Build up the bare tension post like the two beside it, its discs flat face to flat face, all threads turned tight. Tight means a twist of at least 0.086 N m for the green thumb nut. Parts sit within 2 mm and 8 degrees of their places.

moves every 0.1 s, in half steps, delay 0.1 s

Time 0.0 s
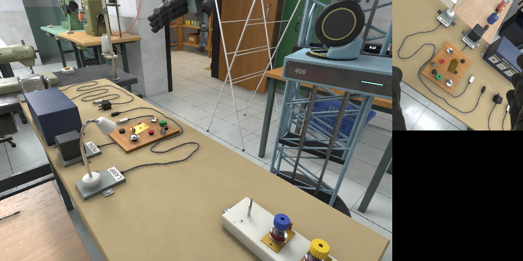C528 R485525463452568445413463531152t500408676i530590678m500590678r470590678e594394476

hold
Ri500503499r500503499
Ri500513494r500513494
Ri500520490r500520490
Ri500527483r500527483
Ri500521485r500521485
Ri500513490r500513490
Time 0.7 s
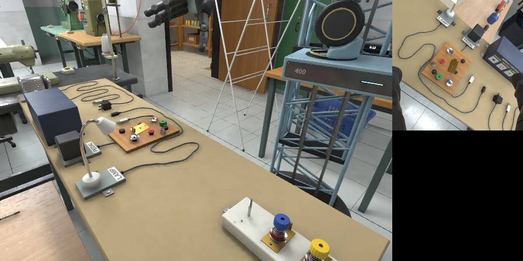C528 R485525463452568445413463531152t500407676i530615665m500590678r470615665e594394476

Ri500507494r500507494
hold
hold
R493508496504492500500t500504500m500497500
R483520489513482502500t500507500m500493500
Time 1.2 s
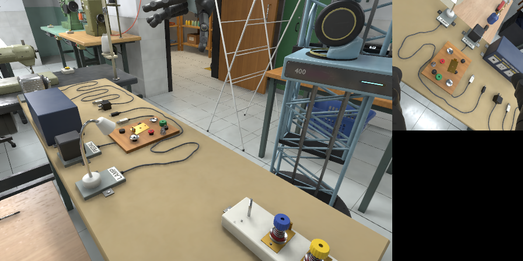C528 R485526463452568445412462530152t500408676i530625657m500590678r470625657e594394476

R470536480521466502500t500510500m500490500
R461546476530454502500t500510499m500490499
R457550474534446504500t500509499m500490499
R459546475535444506500t500508500m500490500
R463544475535442506500t500507500m500490500
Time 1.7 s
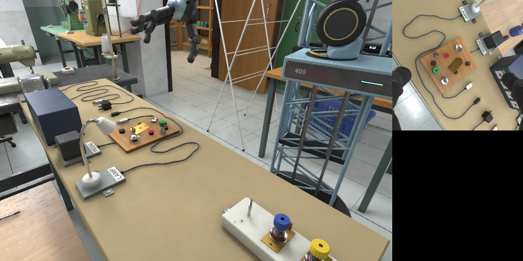C528 R477536457470579447410458487129t500422676i530625657m500574678r470625657e579398480

R465542476533442505500t500506500m500490500
R465542476532442507500t500507500m500489500
R465540476531442509500t500507500m500489500
R468538475531442509500t500508499m500489500
R470538476529442510500t500509500m500489500
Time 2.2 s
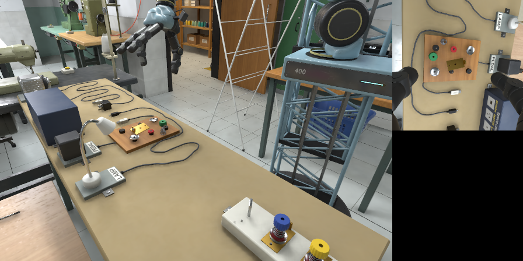C528 R468548451489592462436464432103t500432676i530625657m500558678r470625657e562405478

R469540478527442509500t500509500m500489500
R470538479527440509500t500509500m500489500
R470538476529440510500t500509500m500488500
R471540477526440511500t500509500m500488500
R471540477526440511500t500509500m500488500
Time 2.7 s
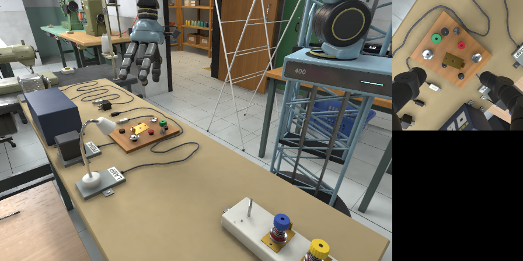C528 R460558446497598482486482403073t500444676i530625657m500540678r470625657e548412471

R471540477526440511500t500510500m500489500
R472542475525438508500t500511500m500489500
R471544477524438510500t500511500m500495500
R470548479524438510500t500512500m500495500
R473550478522438509500t500512500
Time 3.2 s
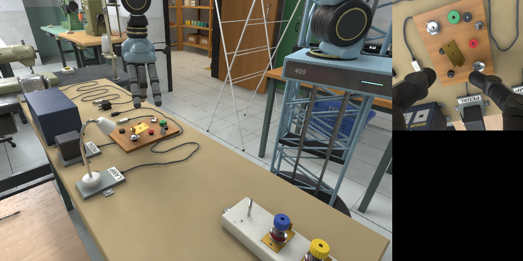C528 R452570440493600501542504409045t500458676i530625657m500526678r470625657e538419461

R474552476522440509500t500512500
R473558478522440509500t500502499m500498499
R480554481517456506500t500508498i500496503m500487496r500496503
R488546492509478504500t500503500i500500501m500500501r500500501
R496528500t500504500m500503501
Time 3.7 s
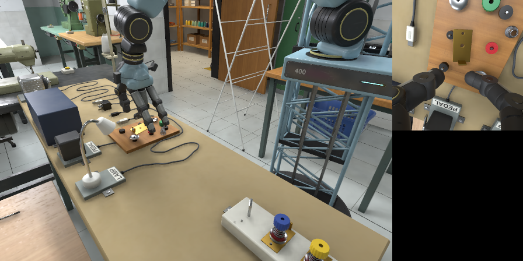C528 R446583435484598512578520440028t500469675i530624658m500520677r470624658e530428451

R500512500t500502500m500501500
R501502498t500502500m500503500
hold
Rm500503501
R499510502
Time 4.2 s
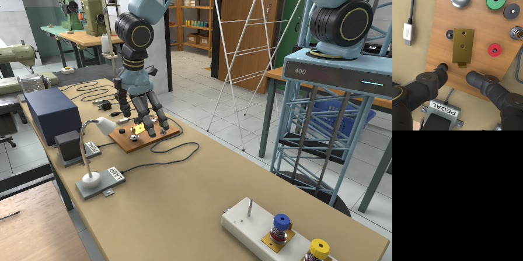C528 R445587434482598513579522442026t500474675i530624657m500523678r470624657e528430449

R499524502498502499500
R500538500
R500540500
R501536498
R500528500
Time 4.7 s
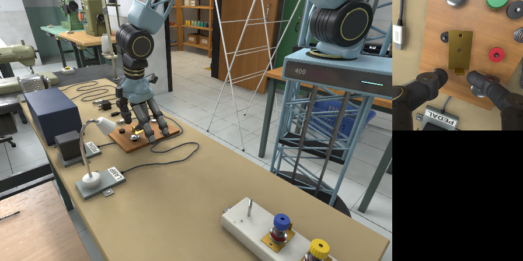C528 R445594435483598512578521442027t500474675i530624657m500524678r470624657e524434448

R500518500
hold
hold
Rt500501500m500498500
Rt500504500m500495500
hold
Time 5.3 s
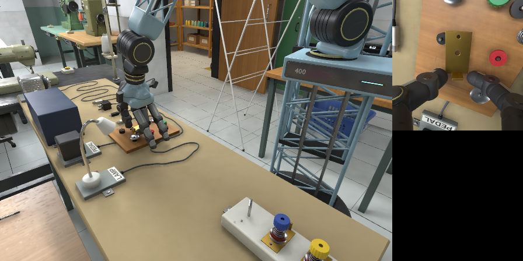C528 R445597435483598512578521442027t500474675i530624657m500523678r470624657e522436446

Rt500504500m500495500
Rt500504500m500495500
Rt500504500m500495500
Rt500504501m500495500
Rt500505498i500499501m500491496r500499501
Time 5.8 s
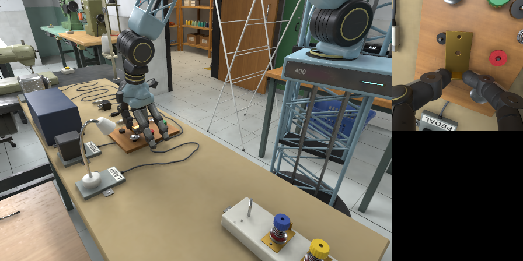C528 R445597435483598512578521442015t500479675i530624657m500517678r470624657e522436447

Rt500515493i500494505m500475487r500494505
Rt500525487i500493506m500462477r500493506
Rt500527486i500492506m500460476r500492506
R500496500i500492506r500492506
R500492500i500492506r500492506
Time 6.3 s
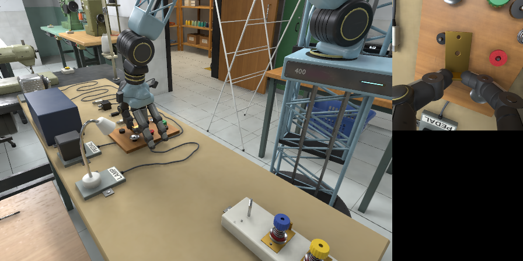C528 R445597435483598512578521442009t500482675i530619662m500514677r470618662e522436447

R502488501i500492505r500492505
R502486501i500492505r500492505
R500480500i500492505r500492505
R500476500t500525488i500492505r500492505
R500470500i500492504r500492504
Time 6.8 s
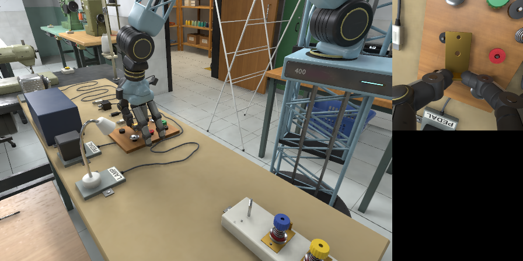C528 R445594435483598512578521442009t500482674i530605671m500514677r470605671e524434447

R500470500
R500480500i500496502r500496502
Ri500497501r500497501
hold
hold
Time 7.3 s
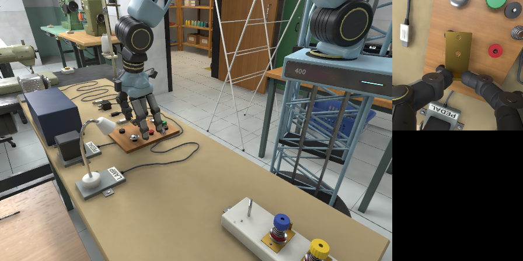C528 R445589435483598512578521442009t500482674i530595676m500514677r470595676e526431449

R512482490500506500500
R524466478500516500500
R545458460498534499500
R562464444496552498500
R572474435495564497500
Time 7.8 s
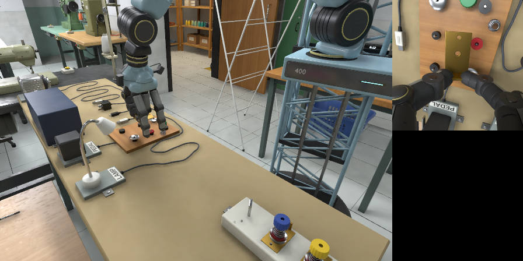C528 R452582429485598514567520429009t500482674i530595676m500514677r470595676e531427445

R575480435495568497500
R570484436495570497500
R567488437495570497500
R563492440494568499500
R563492442494568499500
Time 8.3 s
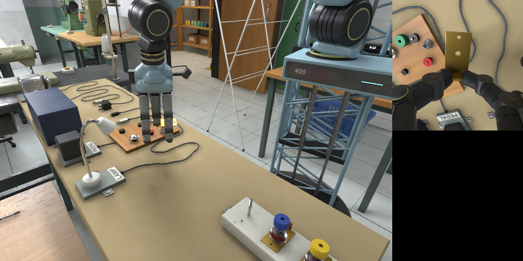C528 R471578413496599514512515402009t500482674i530595676m500514677r470595676e542422432

R560494443494568499500
R557492444495570502500
R557492444495570502500
R555492443495568502500
R554494442496568504500
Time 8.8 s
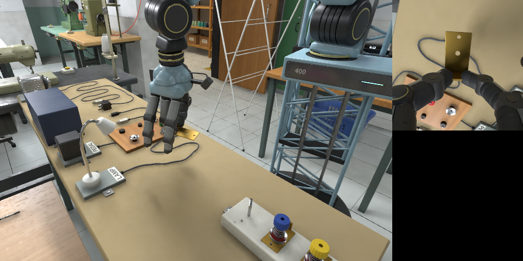C528 R487576398502600510451509413009t500482674i530595676m500514677r470595676e552418422

R554494442496568504500
R556492441497568505500
R552492441498568504500
R554494437498568504500
R552494436499568506500
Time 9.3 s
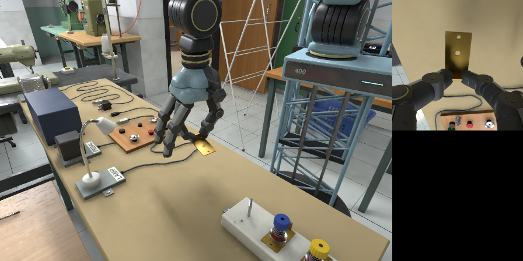C528 R500575384502600506412505453009t500482674i530595676m500514677r470595676e564416413

R554492436499570506500
R554492433499570506500
R554494431502568505500e569508443
R556496427502568505500e572512440
R560496420504570506500e572516440
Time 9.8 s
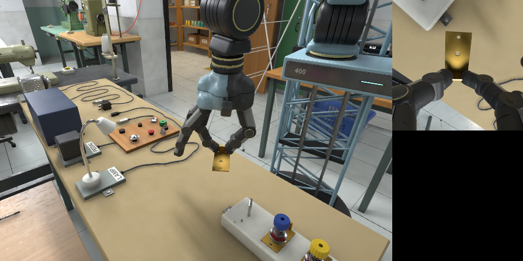C528 R514573367500600505401500514009t500482674i530595676m500514677r470595676e580416401

R558498419504568504500e571520444
R556502419504564504500
R554510422503558504500
R542518443502538501500
R525524468500520500500
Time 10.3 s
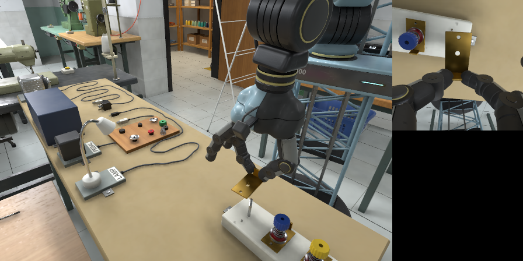C528 R530573347500600508426494567009t500482674i530595676m500514677r470595676e599422386

R511520487500508500500
R504510497
R501506503
hold
hold
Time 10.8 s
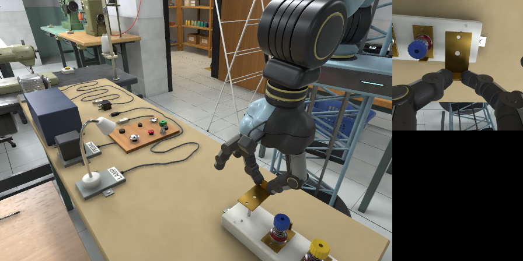C528 R534578343500600509433494574009t500482674i530595676m500514677r470595676e601426381

R502500501
hold
R500500500
R500500500
R498504504500502500500
R497506505503502499500
R496508507
